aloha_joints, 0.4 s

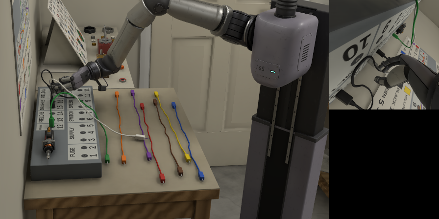R joints 119 32 -38 92 -33 68 -52, 498 -566 980, 56 -79 -25, 82 58 0, 21, tips 13 23 104, 22 57 106, 6 55 105, -8 34 55. Torso joints 816. Base. Camera 1588 753 1700, -71 -56 -42, -64 77 5
[2.076, 0.560, -0.660, 1.609, -0.569, 1.183, -0.905, 0.26, 0.013, 0.023, 0.104, 0.022, 0.057, 0.106, 0.006, 0.055, 0.105, -0.008, 0.034, 0.055, 0.816, 0.000, 0.000, 0.000]

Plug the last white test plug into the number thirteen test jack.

[2.084, 0.554, -0.665, 1.617, -0.568, 1.182, -0.906, 0.26, 0.013, 0.023, 0.104, 0.021, 0.056, 0.105, 0.005, 0.056, 0.105, -0.008, 0.034, 0.055, 0.817, 0.000, 0.000, 0.000]
